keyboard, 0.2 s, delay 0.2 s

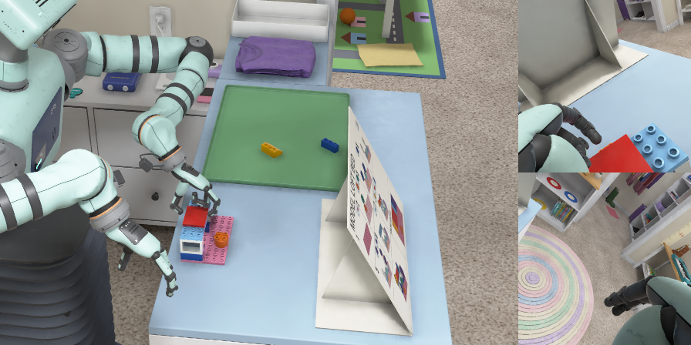R -160 932 987, 0 100 0, 88 0 -47, 81, tips 13 -10 103, 18 89 104, 3 90 105. L -110 1120 1380, -3 95 -32, -99 0 11, 35, tips 13 -8 94, 13 -73 95, 5 -37 55. Base. Camera 1204, 2 59 81, 100 -3 0

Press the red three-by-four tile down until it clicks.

L> r2 s1 i7 l1 index -1 0 0 middle 0 0 1
